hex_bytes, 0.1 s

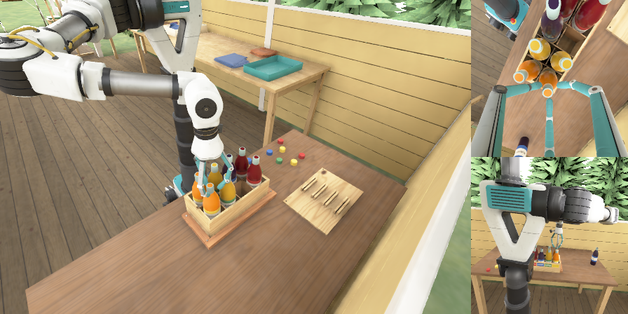R -67 516 449, 0 100 0, 67 0 -74, 37, tips 0 -25 199, 22 12 199, -22 12 199. Base. Camera 721, 1 66 76, 100 -2 0

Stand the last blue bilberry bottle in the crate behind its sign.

7E47FB791800800800C89800800800800800800800800800800800800
